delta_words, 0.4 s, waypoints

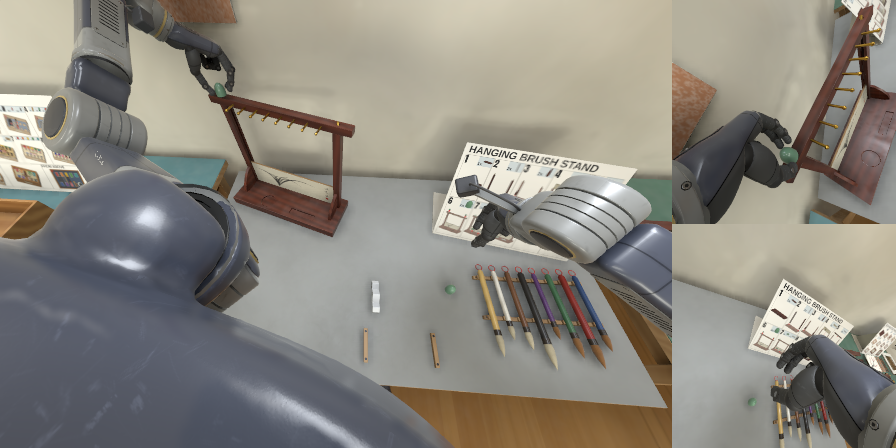R 293 396 228, -1 100 -1, 55 1 83, 28, tips 15 25 125, 24 68 126, 6 68 126, -10 40 66, -22 39 60. L -309 305 623, 0 100 0, -83 0 -55, 29, tips 16 -25 124, 24 -69 125, 6 -69 125, -10 -41 58, -22 -40 53. Base. Head 34 57. Camera 676, 0 84 54, 100 0 0

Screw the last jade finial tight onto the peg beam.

R right 0 tipaway 0t500500500i500500500m500500500r500500500l500500500 L left 1 up 1 near 1 ccw 2 open 1t499500500i499500500m500500500r500500506l501501505 B500500500
